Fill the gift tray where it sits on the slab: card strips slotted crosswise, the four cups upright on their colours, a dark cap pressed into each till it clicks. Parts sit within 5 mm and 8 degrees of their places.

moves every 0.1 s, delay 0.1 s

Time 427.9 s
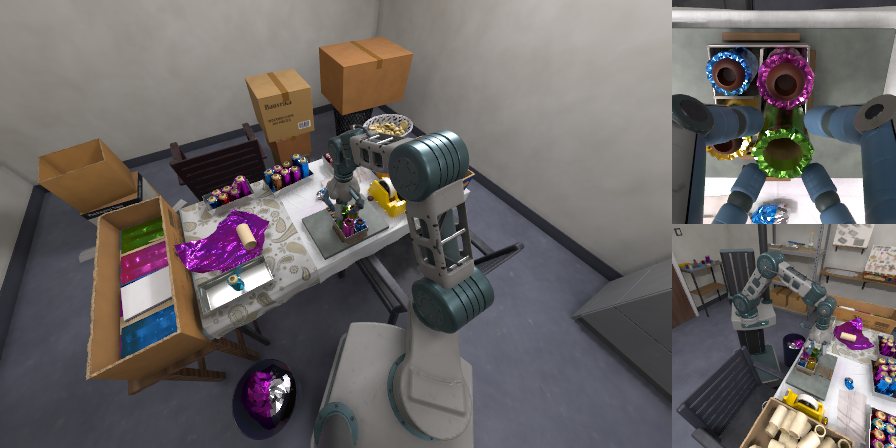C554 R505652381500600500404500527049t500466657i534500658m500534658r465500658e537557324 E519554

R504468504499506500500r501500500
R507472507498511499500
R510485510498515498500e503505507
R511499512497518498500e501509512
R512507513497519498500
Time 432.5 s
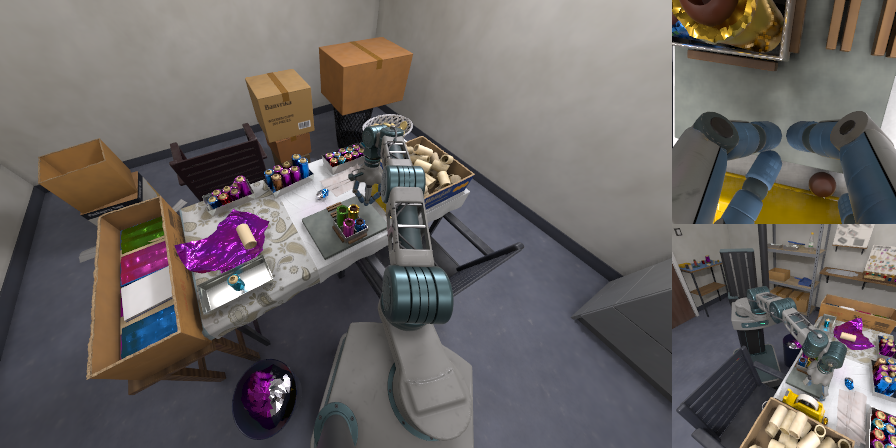C554 R531670408497597477514523596083t500484658i516500657m500586659r484500658e541596353 E519554

Rm500505499
hold
Rm500504499
Rm500504499
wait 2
R500505501e503494502
R501511501e505493502
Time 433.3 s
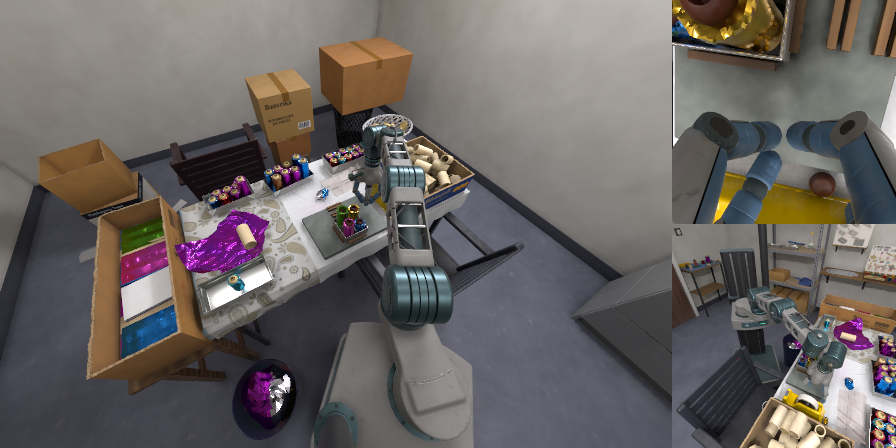C554 R531670408497597477514523596090t500484658i516500657m500593657r484500658e541595354 E519554

R502514501e505500502
R501514502e501505502
R501512499
R504508496
R505503494
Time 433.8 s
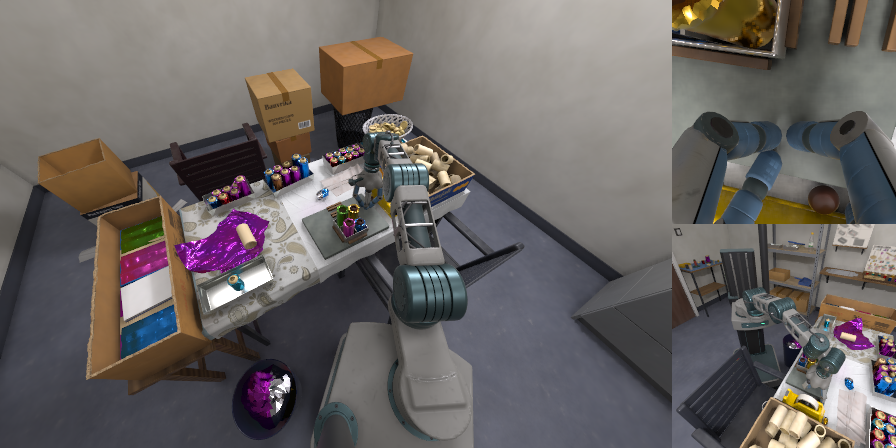C554 R532677407497597477514523596090t500484658i516500657m500593657r484500658e543594354 E519554

R505501492
R504500491
R506499491
R505499491
R504499492
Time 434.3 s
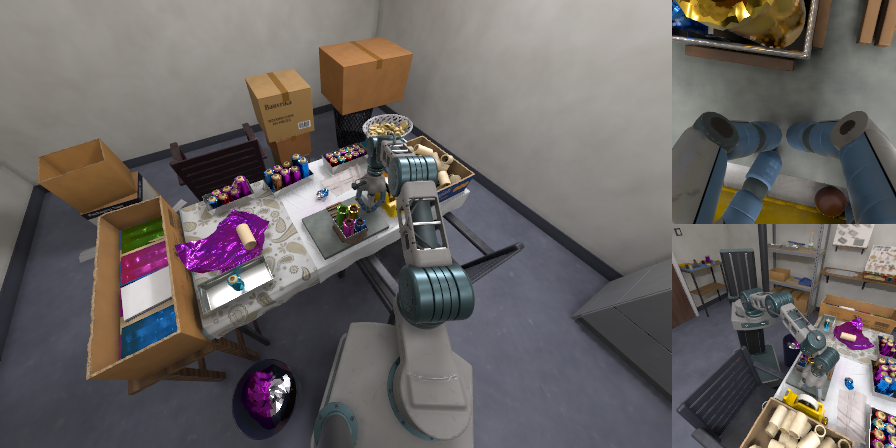C554 R535677403497597477514523596090t500484658i516500657m500593657r484500658e544586351 E519554

R503500495
hold
hold
hold
R502499496
R504499492
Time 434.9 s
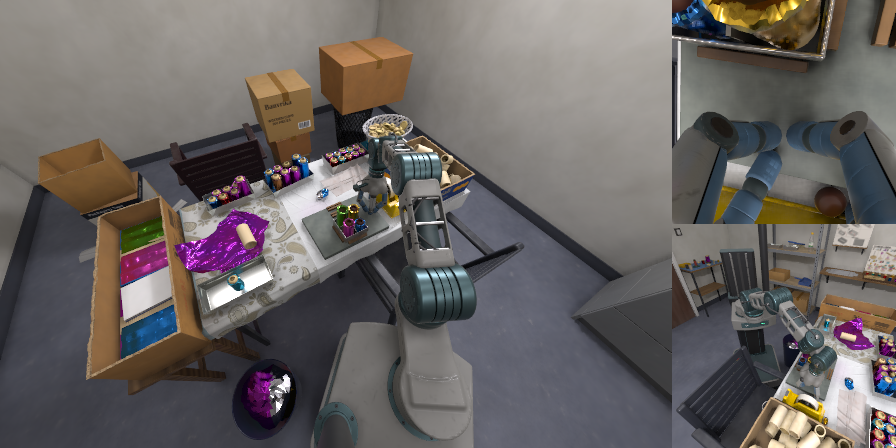C554 R536677401497597477514523596090t500484658i516500657m500593657r484500658e545584351 E519554

R506499490
R506500489
R506500489
R506500488
R506500489
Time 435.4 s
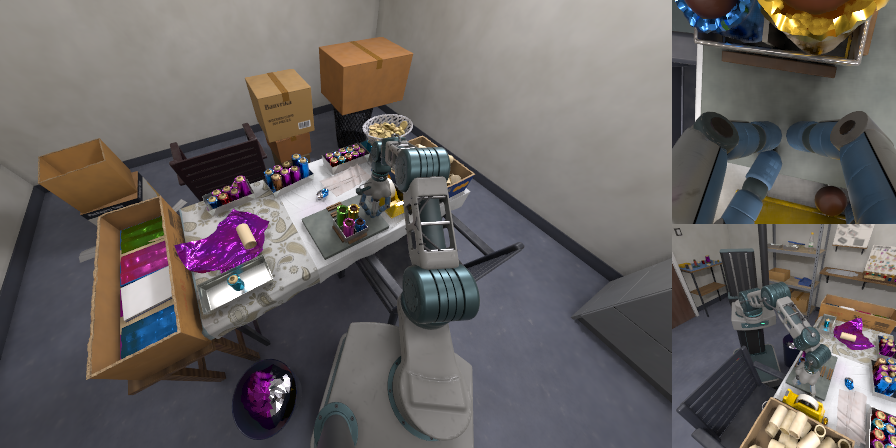C554 R538677396497597477514523596090t500484658i516500657m500593657r484500658e547578348 E519554

R505499491
R503499495
R501500498
hold
hold
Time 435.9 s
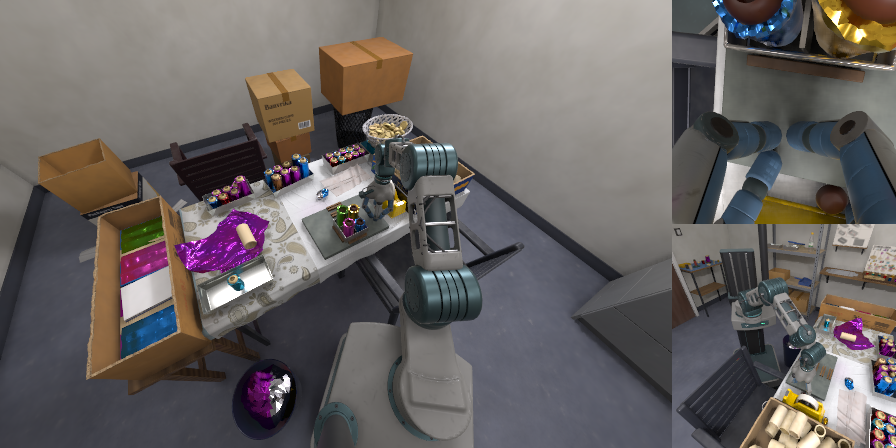C554 R540677393497597477514523596090t500484658i516500657m500593657r484500658e548576346 E519554

hold
R498500499
R497500497
R500500492
R505499488
R508499486
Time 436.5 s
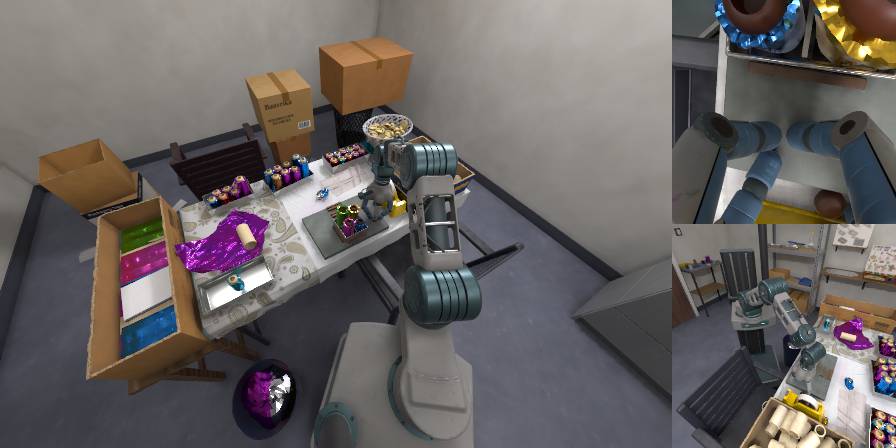C554 R540677391497597477514523596090t500484658i516500657m500593657r484500658e548574345 E519554

R508500486
R508500486
R509499486
R508499487
R507500489
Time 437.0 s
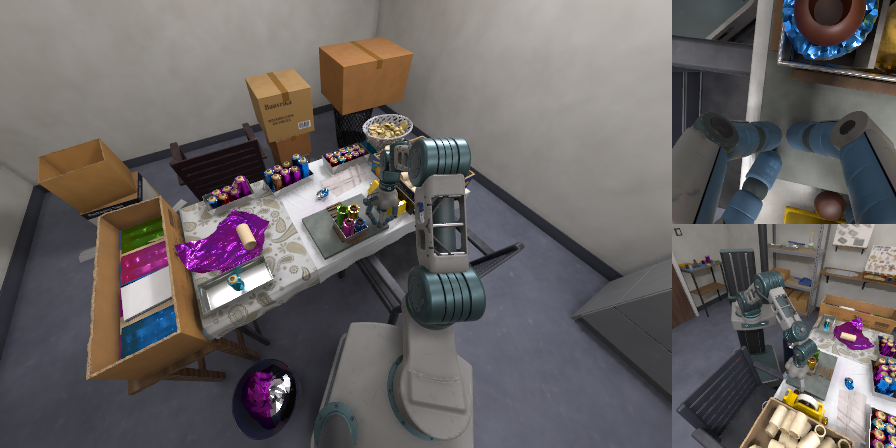C554 R544677383497597477514523596090t500484658i516500657m500593657r484500658e551568341 E519554

R504500492
hold
hold
hold
R502500496
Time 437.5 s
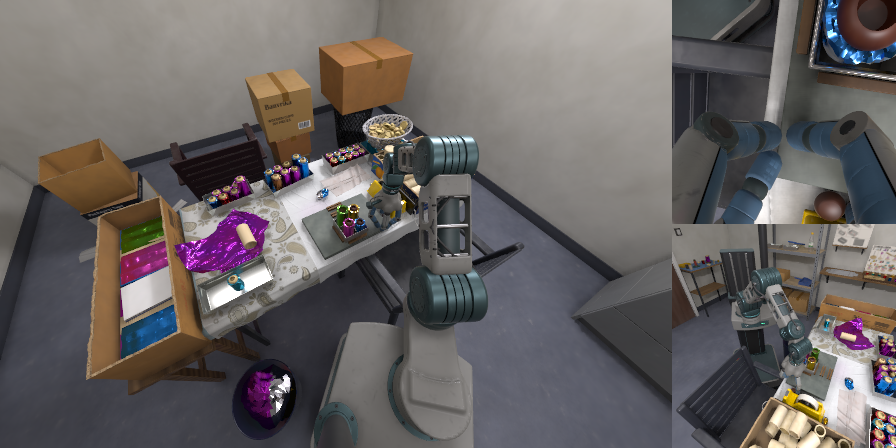C554 R546677381497597477514523596090t500484658i516500657m500593657r484500658e552567340 E519554

R504500492
R506500489
R507500488
R507500488
R507500489
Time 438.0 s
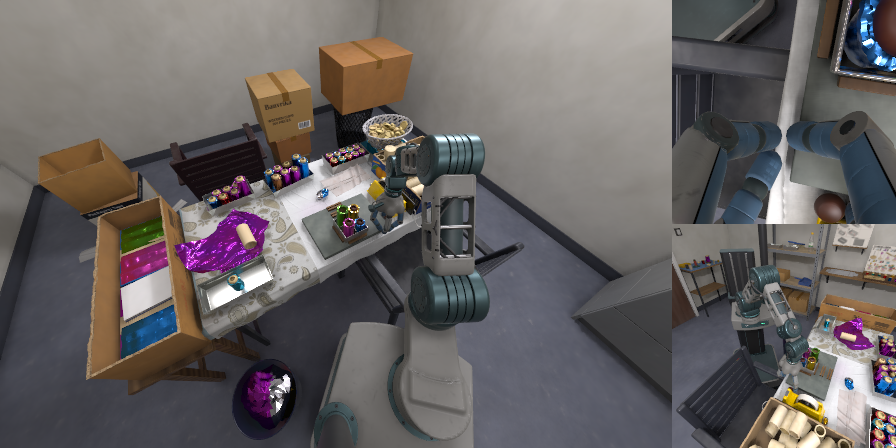C554 R548677376497597477514523596090t500484658i516500657m500593657r484500658e554564338 E519554

R506500490
R506500491
hold
R502500498
hold
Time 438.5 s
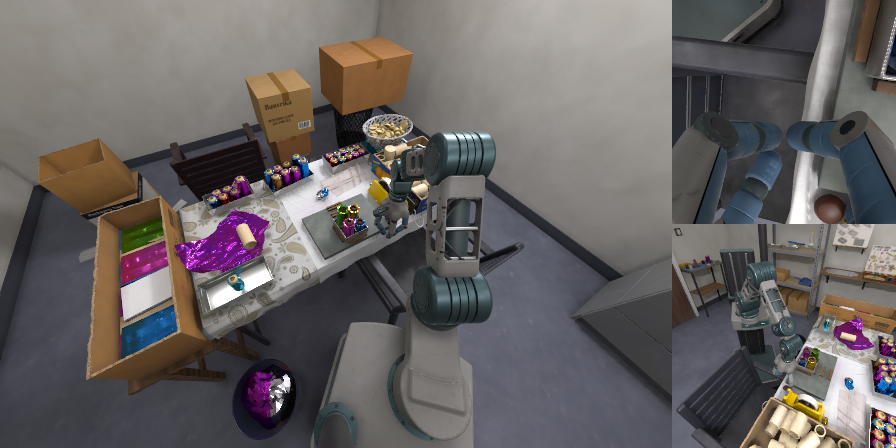C554 R551677372497597477514523596090t500484658i516500657m500593657r484500658e555563336 E519554

hold
hold
R500500499
R500500497
R503499495
R506499493
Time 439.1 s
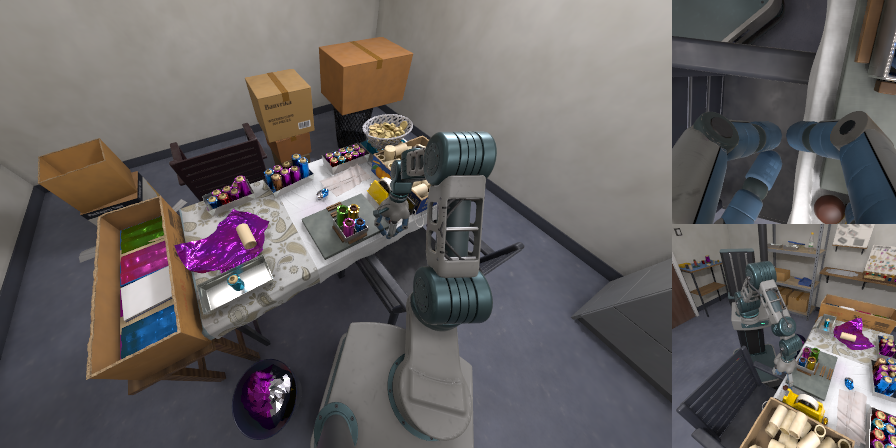C554 R551677371497597477514523596090t500484658i516500657m500593657r484500658e555562335 E519554

R508500493
R507500494
R504500496
hold
hold
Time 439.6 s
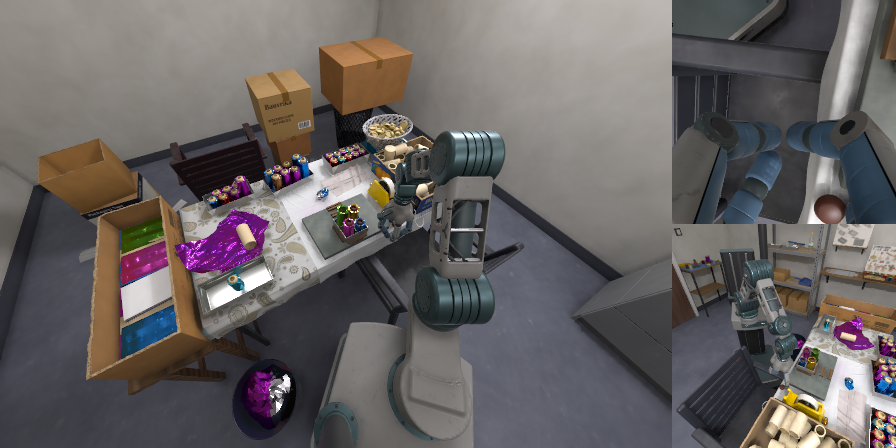C554 R554677369497597477514523596090t500484658i516500657m500593657r484500658e557561334 E519554

hold
R497500498
R495500497
R498500496
R503500496
R506500497
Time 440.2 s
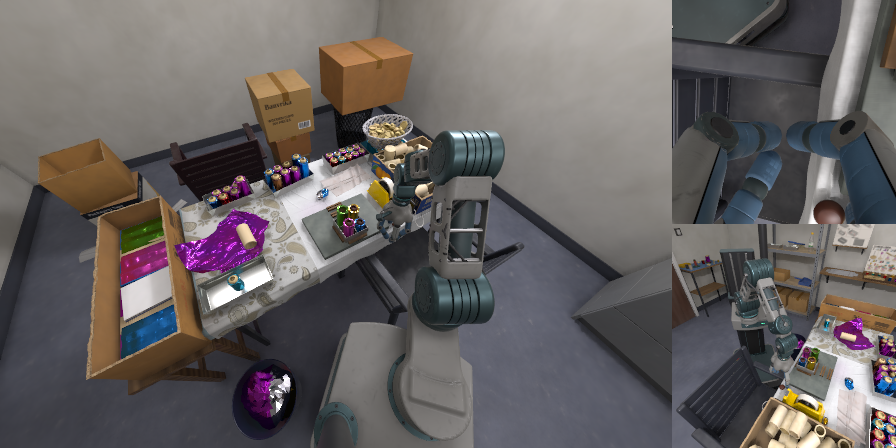C554 R553677367497597477514523596090t500484658i516500657m500593657r484500658e557560333 E519554

R506499497
hold
R502500499
hold
hold
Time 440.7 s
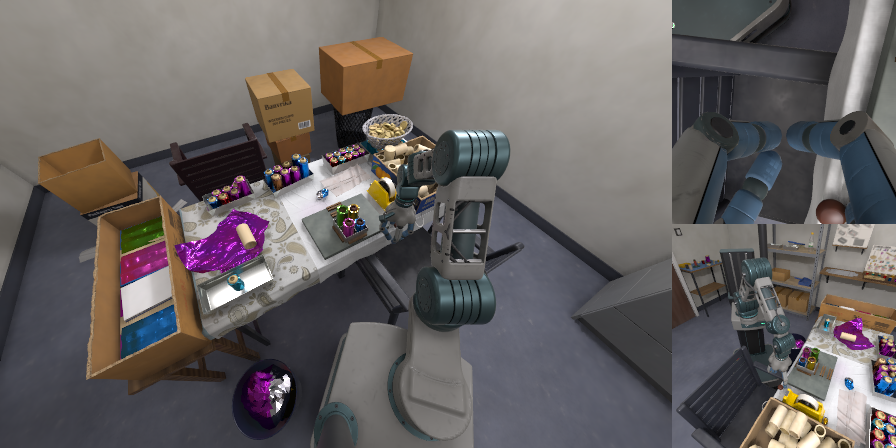C554 R555677366497597477514523596090t500484658i516500657m500593657r484500658e558560333 E519554

hold
hold
hold
R498495502t500489500i511500500m500493500r489500500
R496488505m500488500
R497479505501497500500m500488500
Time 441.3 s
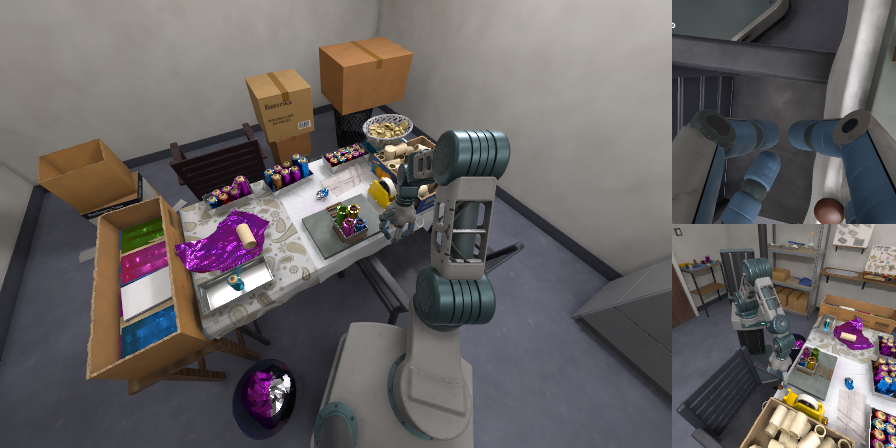C554 R554675367497597477514523596092t500476658i523500658m500587658r477500658e557559332 E519554

R500474505502494501500m500489500
R503480505504489501500m500489500r498500500
R504491506505484501500m500489500
R504498507506481501500m500489500
R504500507506481501500m500489500
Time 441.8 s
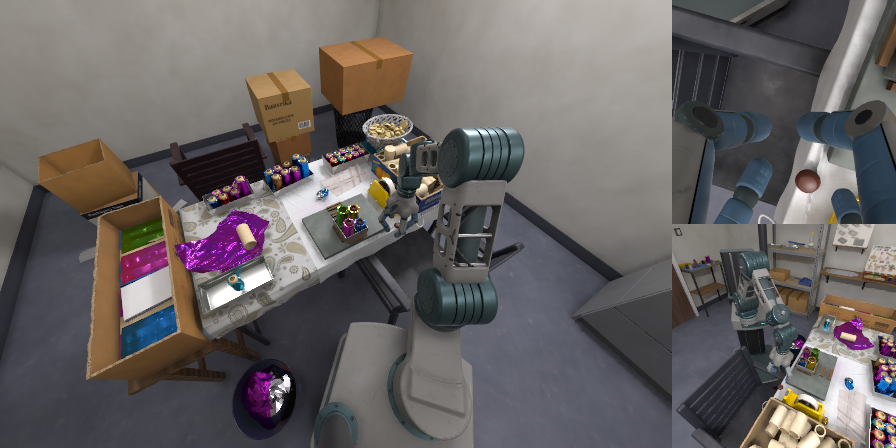C554 R555667370499599484492516598078t500473658i527500658m500570658r473500658e557555326 E519554

R505500507506482501500m500489500
R505500507506482501500m500489500
R504500507506481501500m500489500
R505500507506481501500m500488500
R504500507507481501500m500488500
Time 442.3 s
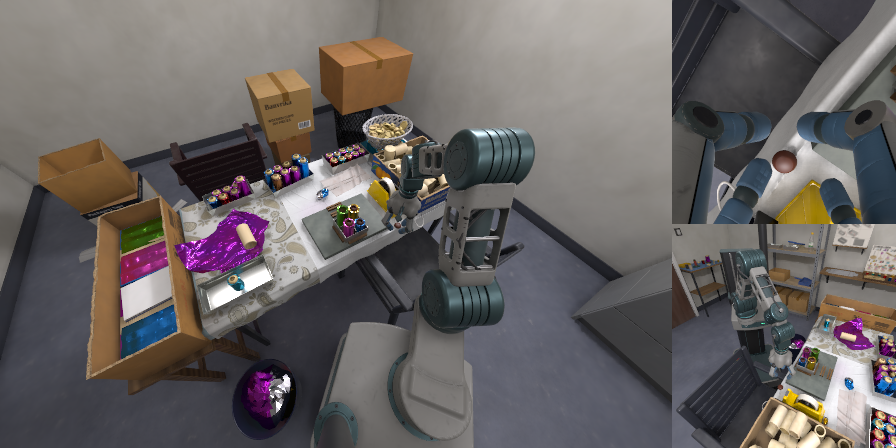C554 R558667374501600495459505591062t500473658i527500658m500554658r473500658e559554324 E519554

R505500507507482501500m500488500
R504500506506482501500m500487500
R505500506506482501500m500487500
R504500507506481501500m500487500
R505500507506481501500t500500499i499500499m500497499r501500499
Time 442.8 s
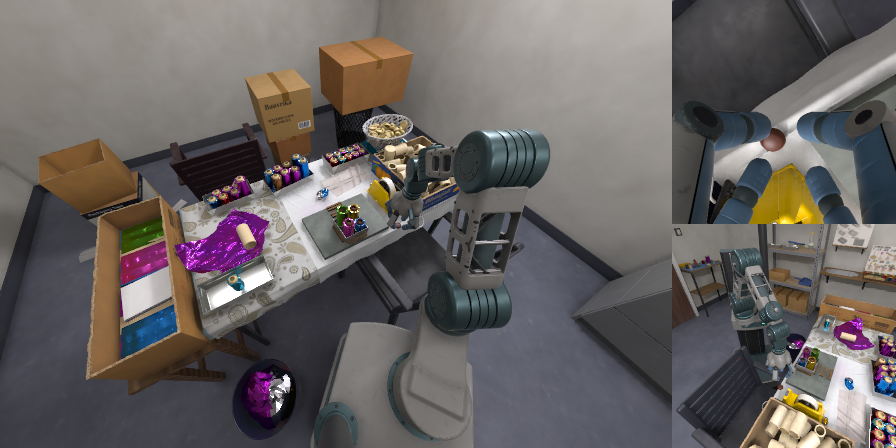C554 R560667378499600507431495572043t500473658i527500658m500535658r473500658e563553321 E519554

R505500507506482501500i501500500m500492500r500500499
R505500507507482501500t500499500i501500500m500494500r499500500
R505500507507482502500r499500501
R505500507506481502500
R505501507506481501500
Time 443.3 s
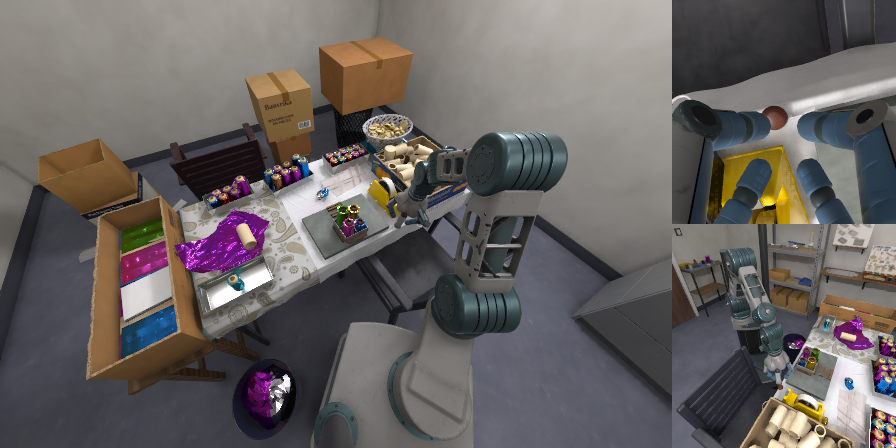C554 R562667382493598516411486544036t500472658i528500657m500528658r472500658e568553320 E519554

R504503507506483501500
R504509504504488501500
R502514502502494501500
R501511501501498500500
hold
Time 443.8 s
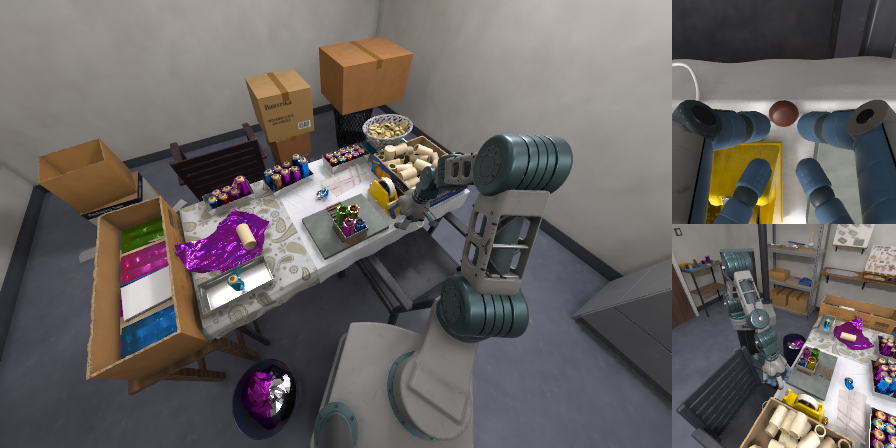C554 R564672385488597521405483525036t500472658i528500657m500527658r472500658e571556322 E519554

hold
hold
hold
R500507500
R500514500
R500519500
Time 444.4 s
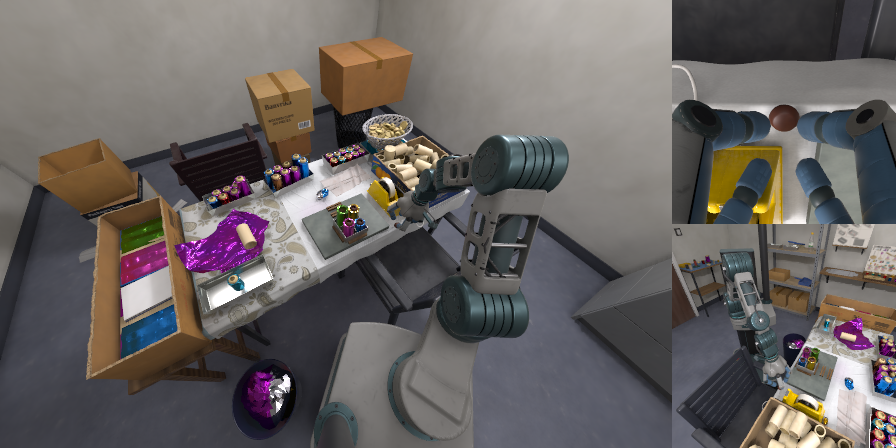C554 R564675385488597521405483525036t500472658i528500657m500527658r472500658e571557324 E519554

R500520500
R500517500
R500512500
R500509500
R500508500
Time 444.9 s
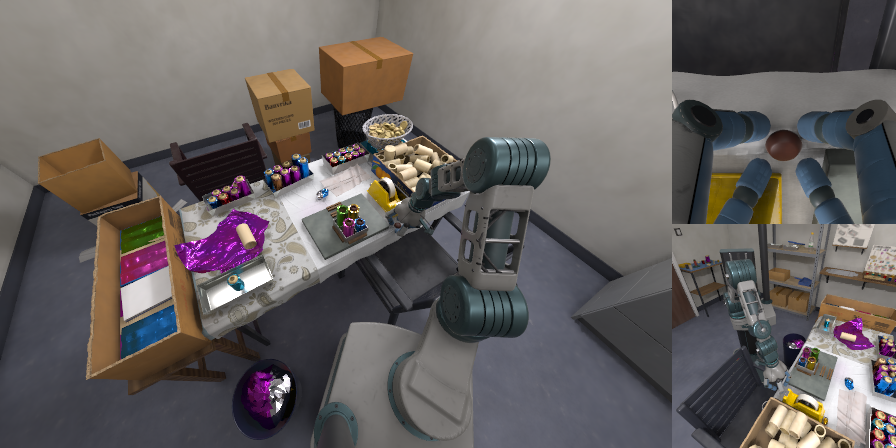C554 R564683385488597521405483525036t500472658i528500657m500527658r472500658e572561329 E519554

R500505500
hold
hold
R501502499t500510500i490500500m500495500r506500500
R501502498
Rt500506500i495500500m500494500
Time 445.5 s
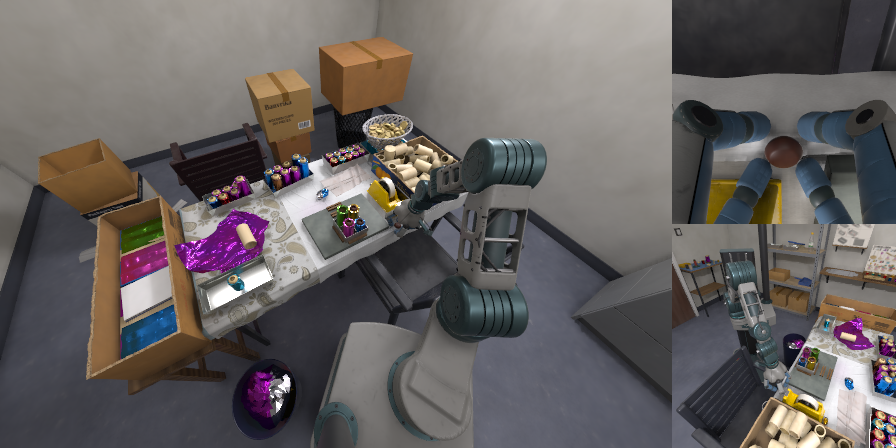C554 R564684385488597521405483525030t500477658i525500658m500526658r474500658e572562329 E519554

Rt500503499i501500499m500494499r507500499
Ri495500498m500497499r503500499
Rt500505498i490500497m500492497r507500497
R500501499t500508497i486500495m500488495r510500495
R500497499t500510495i487500494m500486493r512500494
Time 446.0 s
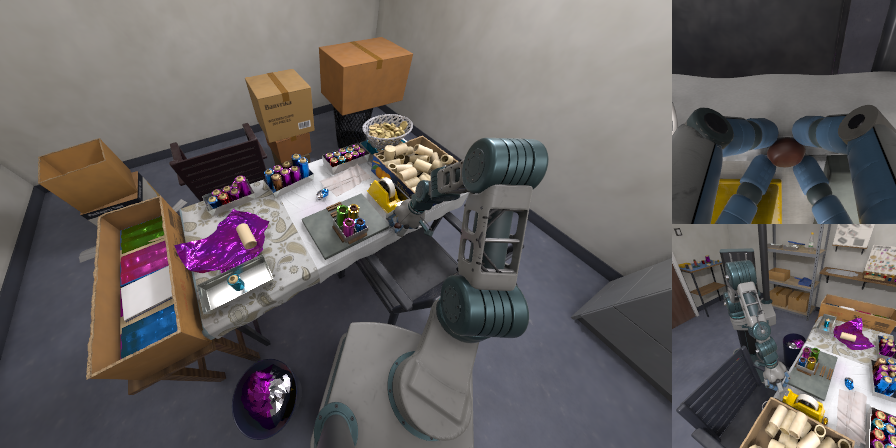C554 R564683385488597522405483525024t500481658i521500658m500524658r477500658e572561329 E519554

R500492499t500508496m500487494r512500494
R501486499i494500497r507500497
R501482499t500501500i498500499m500499500r502500500
R500481499
R500487500t500494503i506500504m500507504r493500504
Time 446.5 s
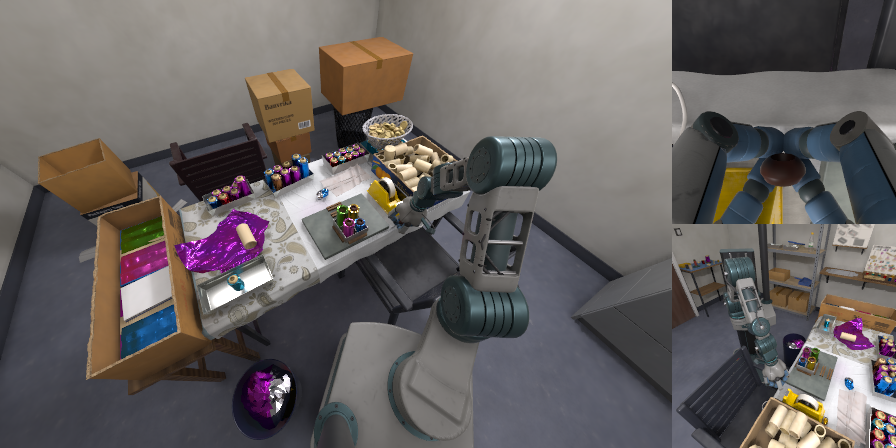C554 R564677384489597521405483525005t500488654i511500653m500512653r487500653e572557324 E519554

R500495500t500498501i501500501m500502501r498500501
Rt500496502i505500503m500505503r496500503
Rt500502499i498500499m500498499r503500499
Rt500505498i494500497m500494497r507500497
R496500500t500506497i492500495m500491496r509500495
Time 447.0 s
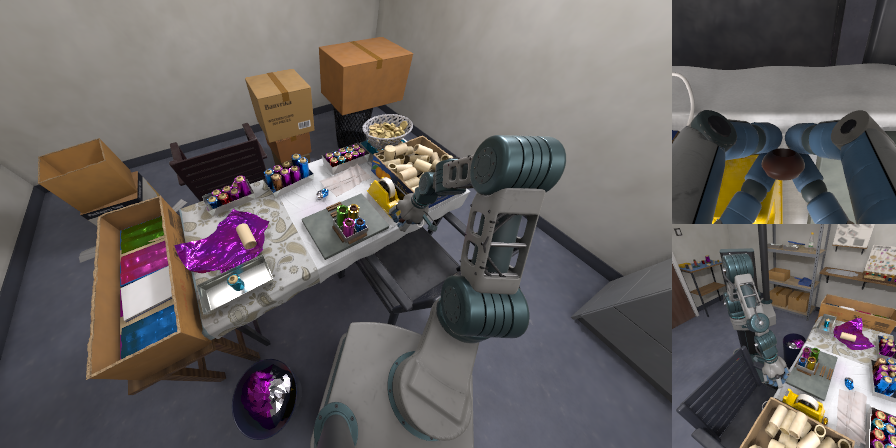C554 R564675384489597521405483525011t500485656i514500656m500516655r485500656e572557324 E519554

R490499499t500497502i503500502m500503502r497500502
R483498498t500498501i500500501m500501501r500500501
R479498498t500502499i495500498m500496498r505500498
R477498498t500503498i495500497m500496498r505500497
R477498498499500500500t500501499i498500499m500498499r502500499
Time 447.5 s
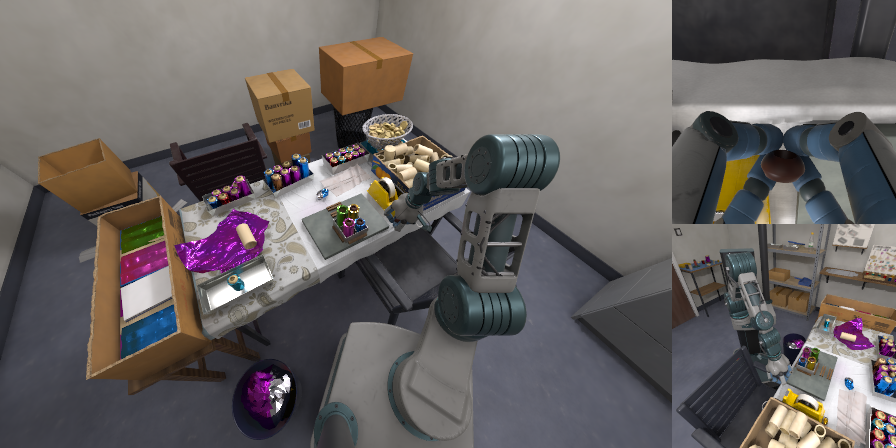C554 R557674383488597521405483525006t500487655i511500654m500513654r489500654e566556323 E519554

R477498498t500499501i501500501m500501501r499500501
R477498498
R481501498499500499500i499500500r501500500
R486505499i500500499r501500500
R492508500500500500500t500499500i501500500m500501500r499500500
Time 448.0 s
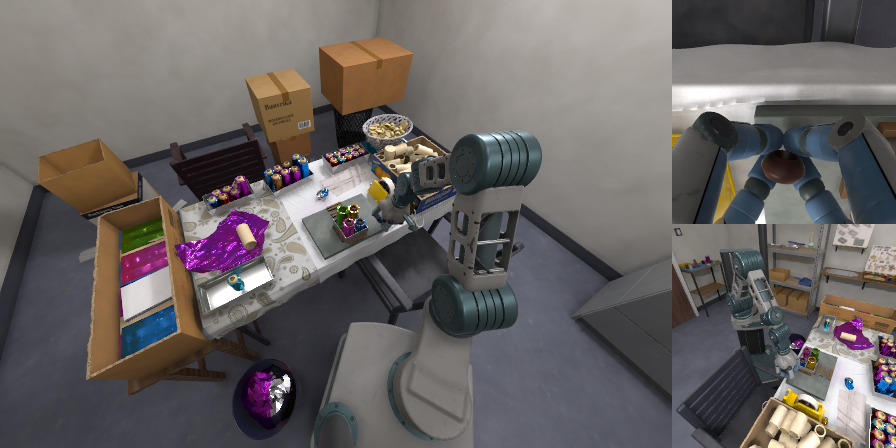C554 R546674382489598519405484526009t500486656i512500655m500514655r488500655e560555324 E519554

R495508500i502500501m500502501r498500501
R497506499t500498500i503500501r497500501
Rt500499501i503500501m500502501
R500501500i501500501
Rt500502500i497500499m500498499r502500499
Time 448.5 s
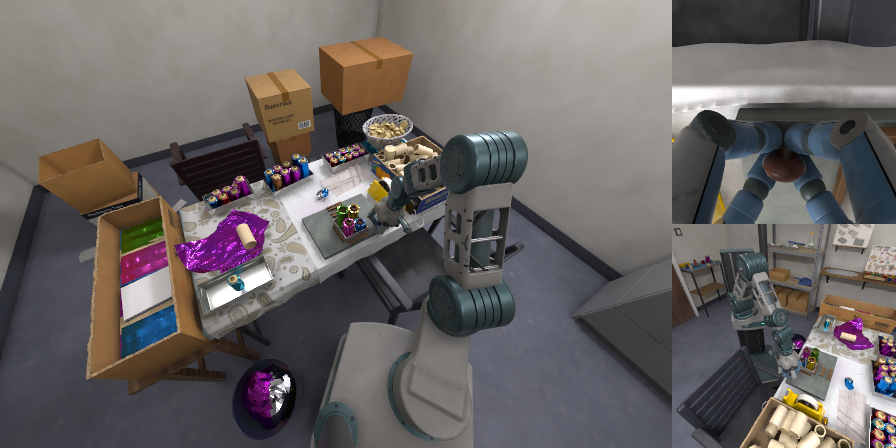C554 R544677382489597520405484525012t500485656i515500656m500516656r485500656e559557326 E519554

Rt500501499i498500499
Rm500502500r498500500
Rt500499500m500502500r498500500
hold
Rm500502500r498500500
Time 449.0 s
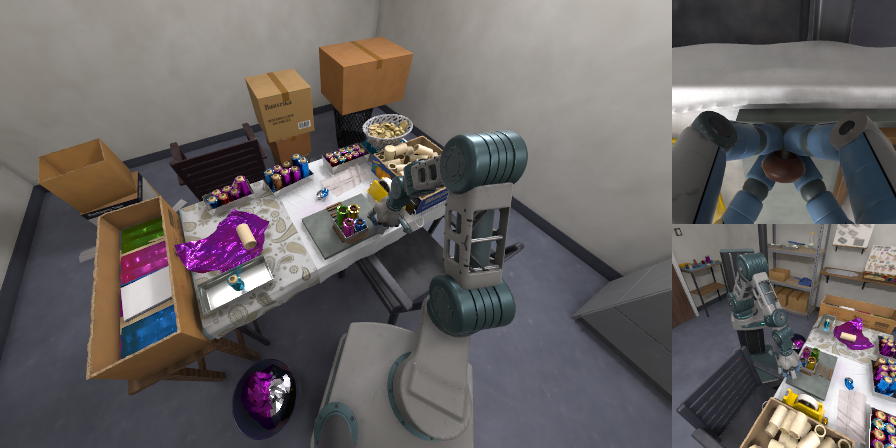C554 R544677382489597520405484525011t500486656i513500655m500516656r485500656e559557326 E519554

Rm500502500r498500500
Rm500502500r498500500
Rm500502500r498500500
Rm500502500r498500500
Rm500502500r498500500
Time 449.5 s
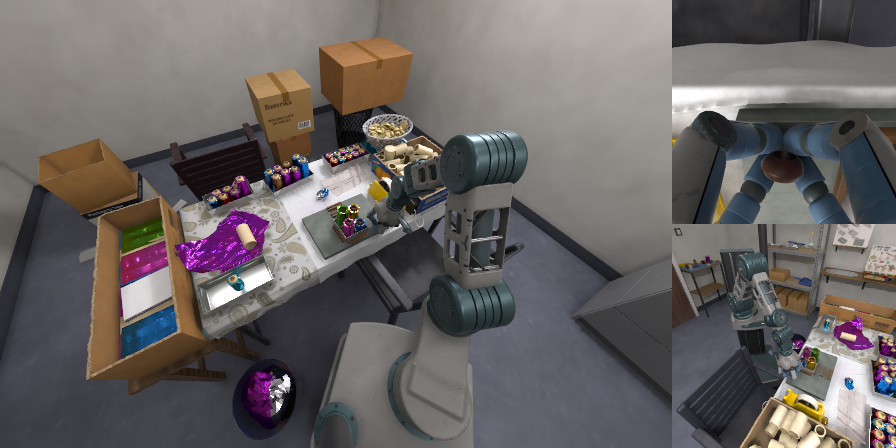C554 R544677382489597520405484525014t500486656i513500655m500519656r482500656e559557326 E519554

Rm500502500r498500500
Rm500502500r498500500
Rm500502500r498500500
Rm500502500r498500500
Rm500502500r498500500
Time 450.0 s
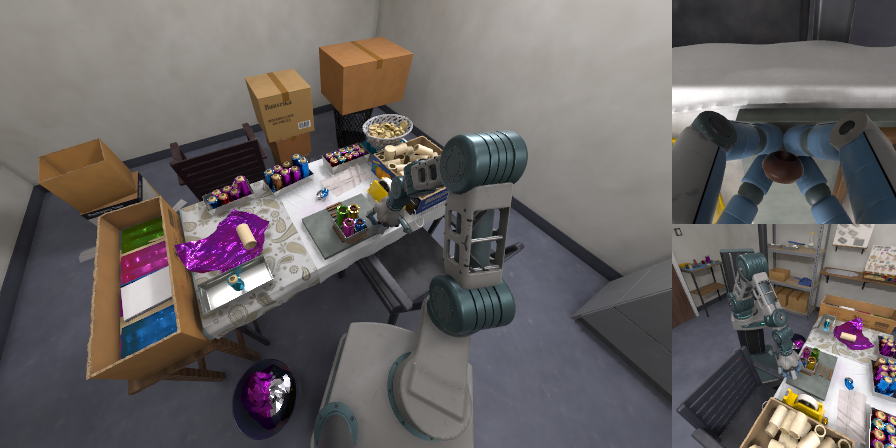C554 R544677382489597520405484525017t500486656i513500655m500522656r479500656e559557326 E519554

Rm500503500r498500500
Rr498500499
Rm500503500r498500499
Rm500503500r497500500
Rm500504500r496500501
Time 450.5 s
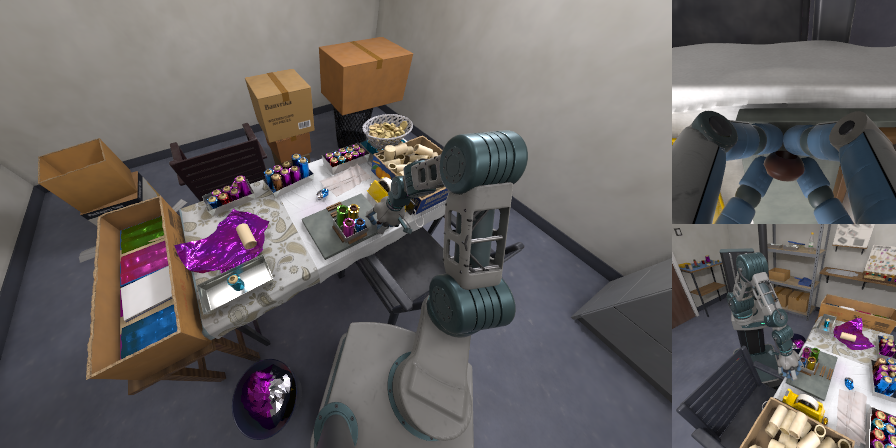C554 R544677382489597520405484525020t500486656i513500655m500525656r477500655e559557326 E519554

Rm500504500r495500501
Rm500504501
Rm500505501r496500501
Rr496500501
Rm500504500
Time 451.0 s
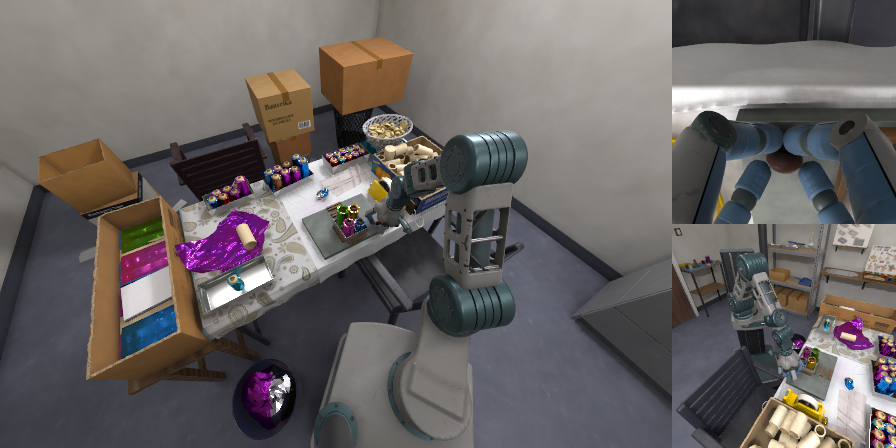C554 R544677382489597520405484525027t500486656i513500655m500532657r470500657e559557326 E519554

Rm500504500r496500500
Rm500504500
Rm500505500r496500500
Rm500505501r496500501
Rm500505501r496500501
Rm500505500r496500500
Rm500504500r496500500
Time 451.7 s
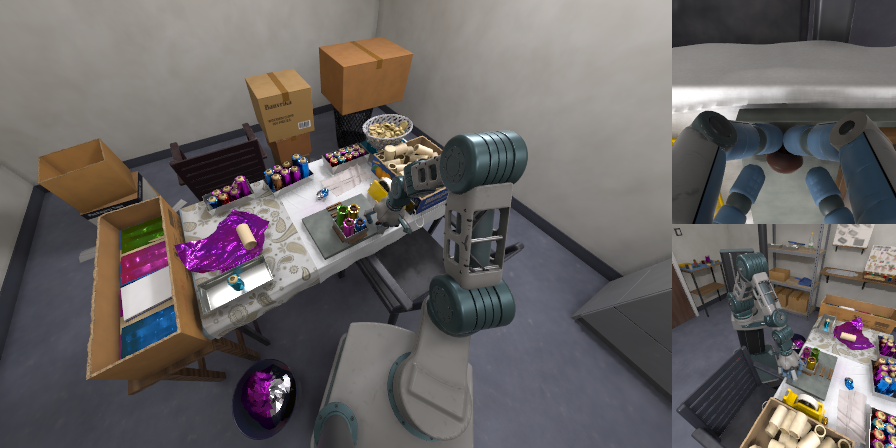C554 R544677382489597520405484525036t500486656i513500655m500541657r463500657e559557326 E519554

Rr496500500
Rr496500500
Rr496500500
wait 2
R499498501
R498495503
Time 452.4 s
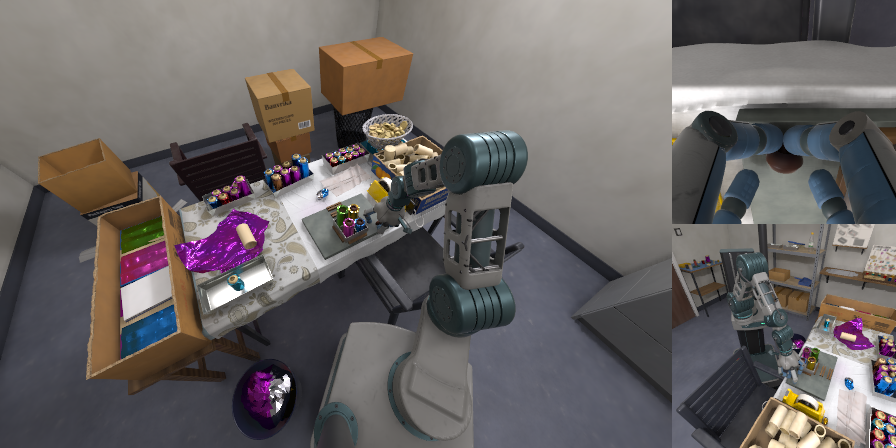C554 R544677382489597520405484525039t500485656i513500655m500543657r457500657e559557326 E519554

R497493506
R496494507
R496494507
R496495507
R496494508
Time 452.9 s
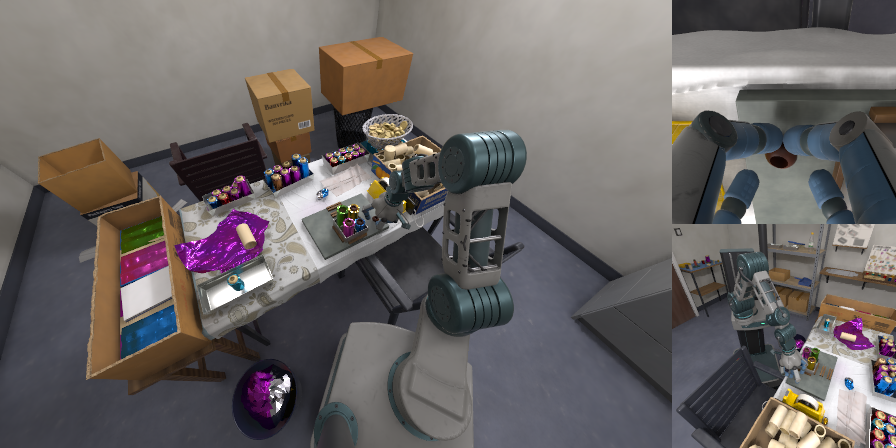C554 R542674386489597520405484526039t500485656i513500655m500543657r457500657e558556326 E519554

R495495507
R496494507
R497494506
R497493506
R497492504
